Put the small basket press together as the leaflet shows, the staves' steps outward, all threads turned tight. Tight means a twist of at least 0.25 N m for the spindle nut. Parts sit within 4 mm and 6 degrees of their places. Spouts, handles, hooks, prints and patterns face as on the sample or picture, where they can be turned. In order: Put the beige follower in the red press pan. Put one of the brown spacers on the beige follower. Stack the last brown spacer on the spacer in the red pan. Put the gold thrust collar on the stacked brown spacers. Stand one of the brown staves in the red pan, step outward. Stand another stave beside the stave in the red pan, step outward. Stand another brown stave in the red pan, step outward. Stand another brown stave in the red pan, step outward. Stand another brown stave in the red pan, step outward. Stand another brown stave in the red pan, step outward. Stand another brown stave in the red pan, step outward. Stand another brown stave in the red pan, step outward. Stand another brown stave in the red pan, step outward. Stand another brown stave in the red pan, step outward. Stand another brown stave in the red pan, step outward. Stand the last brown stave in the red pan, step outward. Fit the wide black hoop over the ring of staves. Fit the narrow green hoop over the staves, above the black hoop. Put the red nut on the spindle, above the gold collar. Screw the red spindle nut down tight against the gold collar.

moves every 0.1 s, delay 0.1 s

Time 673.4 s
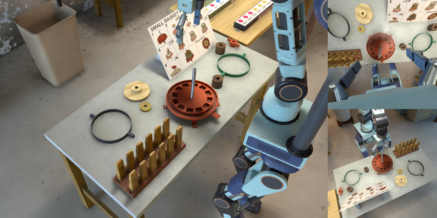C549 R523691519499600500549500587138e583604457

hold
B498503500
B493509500
B486517500
B480524500
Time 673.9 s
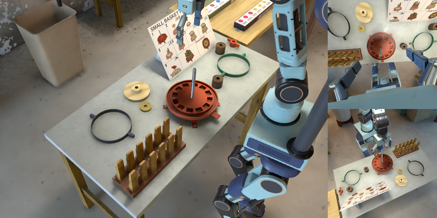C549 R524691515499600500549500587138e584604452

B476529500
B476529500
B478527501
B482522501
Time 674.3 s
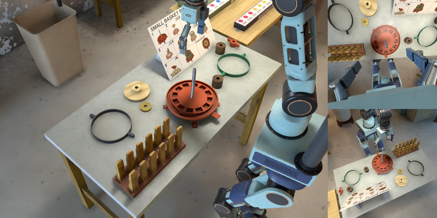C549 R527691499499600500549500587138e586604436

B488515500
B494507500
hold
hold
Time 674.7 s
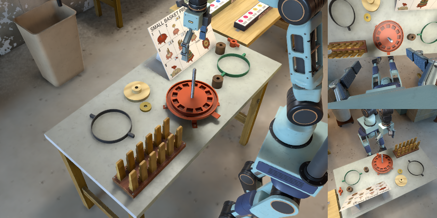C549 R527691493499600500549500587138e587604431

hold
hold
hold
R495507503501500501497
R488516507501500502489
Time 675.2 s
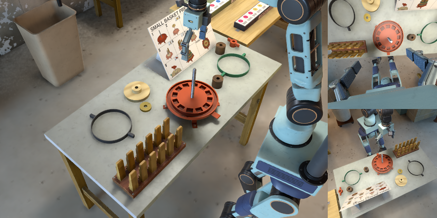C549 R527691494499600501549500587138e587604431

R478529512502499504500
R468539518504499507488
R464546520505499508500
R462548521505499509488
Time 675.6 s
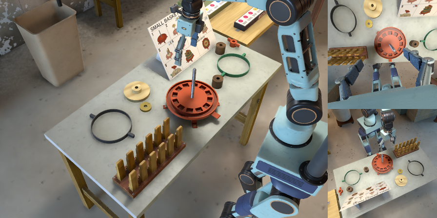C549 R516705500492600504548500588119e576609436

R461549522505499509500
R461549523505499509488
R461549522505499509500
R461548522505499509487
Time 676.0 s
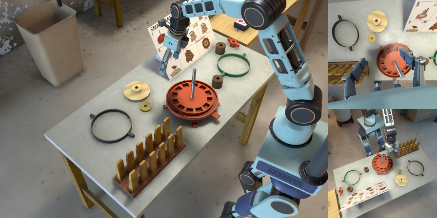C549 R499727509480598510547501588101e563619444

R461548522505498509500
R460549522505498510488
R461549522505499510500
R461548521505499510489
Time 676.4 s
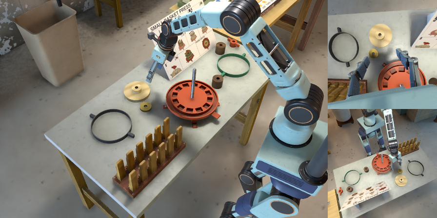C549 R482748518468594515545501589084e552634456

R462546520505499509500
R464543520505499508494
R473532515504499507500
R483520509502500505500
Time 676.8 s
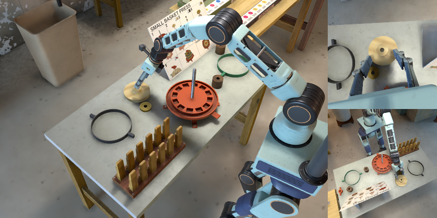C549 R467767526458588520543500590072e546651466

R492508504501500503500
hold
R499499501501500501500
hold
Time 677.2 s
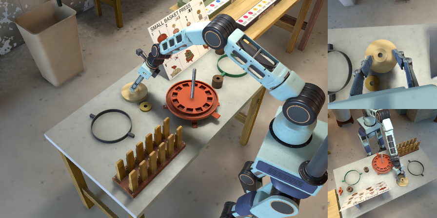C549 R464771528455587521543500590072e546654468

hold
R488499497
R477499494e484512486
R472500492e483515484
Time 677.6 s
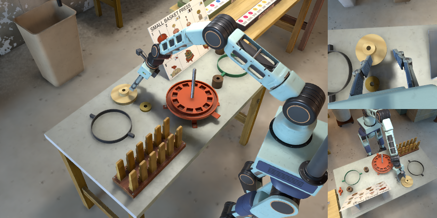C549 R461770527454586521543500590072e543656465

R475500493e486515487
R485499497e492509493
Re497503498
hold
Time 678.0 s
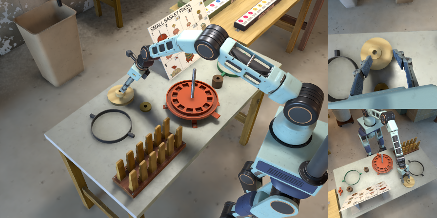C549 R452770525455587522543500590072e539661462

hold
R492500497500500501500
R484500494
R480501493
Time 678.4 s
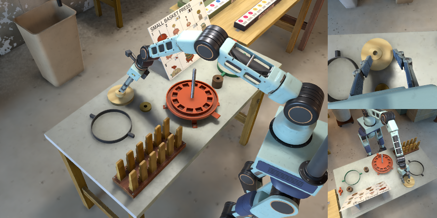C549 R450770524454586521543501590072e538662461

R482500494
R490501496
R496500499
hold
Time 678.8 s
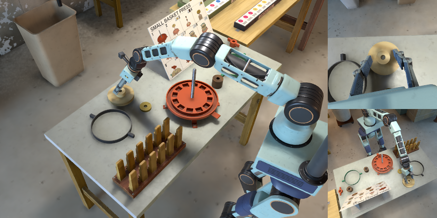C549 R444770522454586522543501590072e535666459

hold
R500508500
R500516501
R500521501
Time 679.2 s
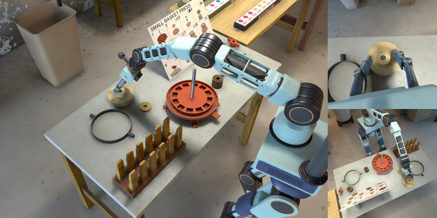C549 R444772521454586521543501590072e535669459

R500518500500500501460
R500510500500500501460
R500504500500500500460
R499500500501499500460
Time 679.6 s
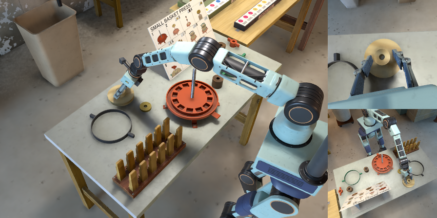C549 R444779522453586521543501590057e535672461

R500500499501499500460
R501500500500500500490
R501499500500500499490
R500494500500500499490
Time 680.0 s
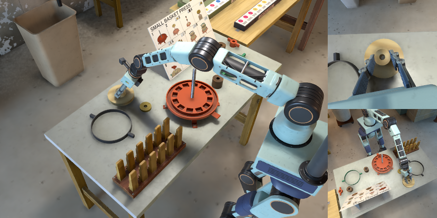C549 R444779522453586521543501590047e535672461

R500486500
R507469499500497501500
R516455498500493500500
R527448496500491500500
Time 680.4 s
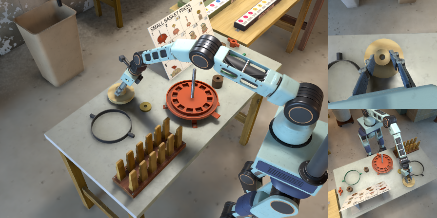C549 R446770521453586520540500592047e538660461

R537450494500489500500e533443506
R544454492499487500500
R549457491499487499500
R551460491499488499500
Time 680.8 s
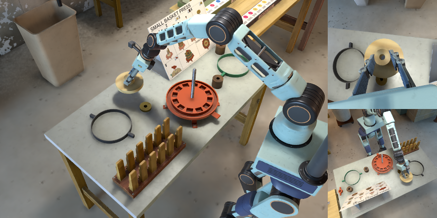C549 R462749519450586513524500597047e555637464

R552462490499488499500
R552463491500489499500
R552464491500489500500
R553463490499489500500
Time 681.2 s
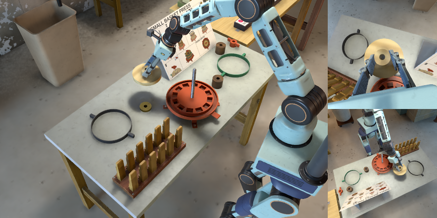C549 R485733516449586505508499600047e576620463

R553464491499489500500
R553464491499488499500
R554465490499488499500
R554468490500486500500
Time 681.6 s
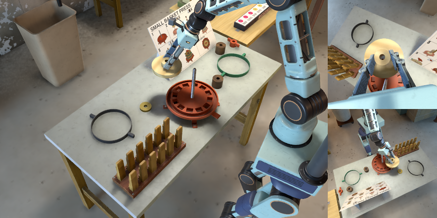C549 R508718512449586496491499600047e592610456

R554474490500485500500
R547487492499487499500
R535500494499490499500
R521510496499493500500
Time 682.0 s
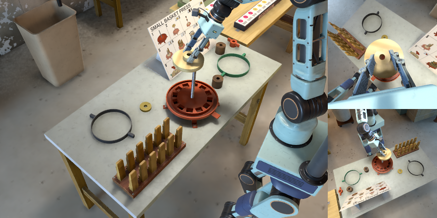C549 R529709508451586487472499596047e601606451

R510514498500495500500
R503511500
hold
hold
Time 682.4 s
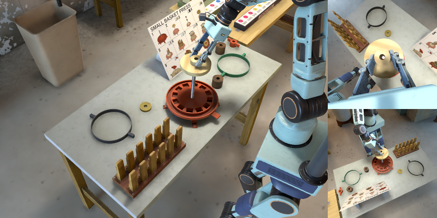C549 R533714508452586484467499594047e601607453

hold
hold
R500504499499500500500
R499509497
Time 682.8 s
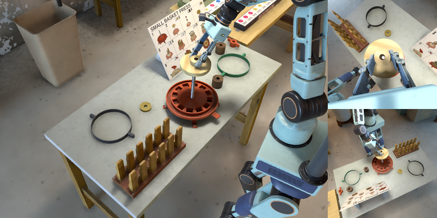C549 R533714508452586484467499594047e601607454

R499514498
R499517499
R500525500
R500535500
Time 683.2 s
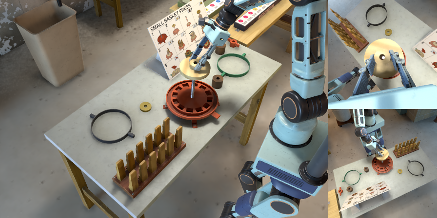C549 R533721507452586483467500594047e600609458

R501544500e490514524
R501550500
R500552500
R500550500
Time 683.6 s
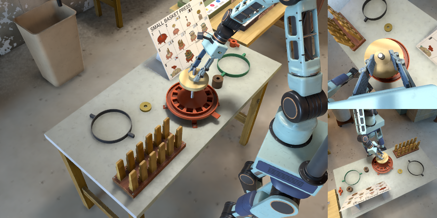C549 R533741507452586483467500594047e595617471

R501545500
R501537500
R501526500
R501516500
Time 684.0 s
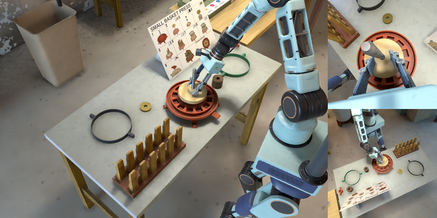C549 R533760507452586483467500594047e594627482

R500507500
hold
hold
R500500500500500500525
